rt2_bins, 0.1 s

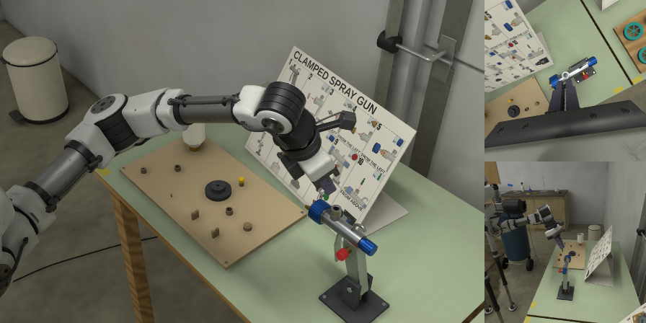R 723 -377 276, 37 -25 -89, -55 -83 1, 5. Base. Camera -36 -702 1030, 63 42 -65, 55 -83 -1

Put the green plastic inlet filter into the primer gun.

0 129 127 126 128 128 128 245 128 128 128
